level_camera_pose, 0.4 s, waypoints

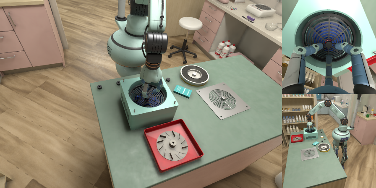R 75 569 541, 0 100 -1, 58 0 -82, 39, tips 0 -27 146, 24 14 147, -24 14 147. Base. Camera 1560, 5 74 67, 100 -7 0
R519642385500600499558500418039t500500500i500500500m500500500 B500500500

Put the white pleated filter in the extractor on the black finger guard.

R531630396500600499558500418029t500505498i493496497m507496497
